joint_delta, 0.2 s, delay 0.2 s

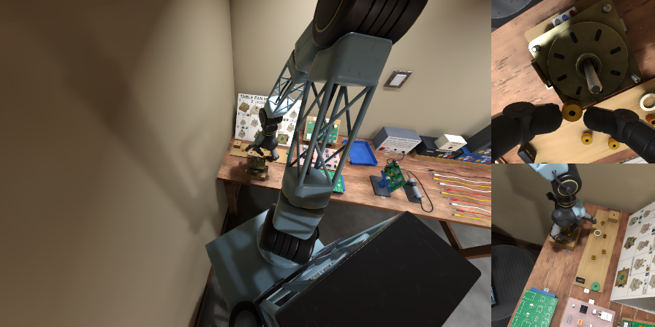R joints 50 22 25 132 -19 29 -28, 469 -214 119, 0 0 -100, 95 31 0, 18, tips 0 -22 158, 30 110 168, 0 20 161, -30 109 169. Torso joints 472. Base. Camera 5 167 835, 53 -29 -80, -49 -87 0

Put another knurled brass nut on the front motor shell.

R511495511484509521478501t500500500i500514489m500500500r500515489 B500500500
